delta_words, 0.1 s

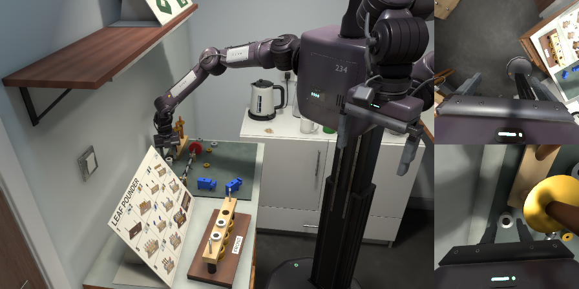R -262 876 1337, 0 100 0, 97 0 25, 42. L 273 354 530, 0 100 0, -62 0 78, 110. Base. Camera 930, -2 52 85, 100 4 0

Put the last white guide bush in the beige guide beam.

R down 9 tipaway 0 L right 0 B500500500
